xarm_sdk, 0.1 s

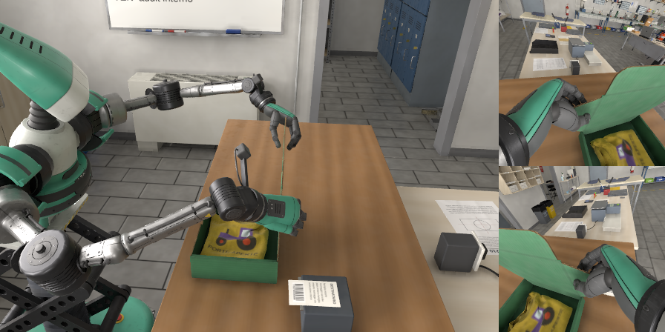R 704 -164 1046, -1 70 -71, 100 1 -1, 19, tips 15 30 124, 21 63 125, 4 66 125, -12 63 121, -28 65 109. L 702 177 1052, 1 -71 -71, -100 -1 -1, 18, tips 15 -30 124, 21 -64 125, 4 -62 125, -13 -63 122, -28 -65 109. Base. Camera 697 -926 1597, -8 87 -49, 100 9 1
right.set_servo_cartesian([703.8, -164.4, 1046.4, -179.1, -44.5, 89.7])
right.set_gripper_position(166)
right.move_thumb(15.1, 30.3, 124.0)
right.move_index(20.7, 62.6, 125.0)
right.move_middle(4.3, 65.5, 125.2)
right.move_ring(-12.5, 63.0, 121.2)
right.move_little(-28.0, 65.3, 109.4)
left.set_servo_cartesian([701.9, 176.5, 1051.9, -179.5, -45.1, -89.6])
left.set_gripper_position(159)
left.move_thumb(15.1, -30.3, 124.2)
left.move_index(20.8, -64.2, 125.0)
left.move_middle(4.0, -62.3, 125.3)
left.move_ring(-12.5, -63.4, 121.9)
left.move_little(-27.8, -65.4, 109.4)
base.move(0.0, 0.0, 0.0)

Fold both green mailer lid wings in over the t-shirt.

right.set_servo_cartesian([703.8, -164.6, 1046.9, -179.1, -44.5, 89.7])
right.set_gripper_position(133)
right.move_thumb(15.1, 34.1, 123.5)
right.move_index(20.7, 60.2, 125.1)
right.move_middle(4.0, 63.9, 125.2)
right.move_ring(-12.5, 59.0, 121.2)
right.move_little(-27.0, 61.3, 109.4)
left.set_servo_cartesian([701.9, 176.7, 1052.0, -179.5, -45.1, -89.6])
left.set_gripper_position(135)
left.move_thumb(15.4, -32.3, 123.7)
left.move_index(20.8, -62.1, 125.0)
left.move_middle(4.0, -59.7, 125.3)
left.move_ring(-12.5, -59.9, 121.9)
left.move_little(-27.8, -61.9, 109.4)
base.move(-0.1, 0.0, 0.0)
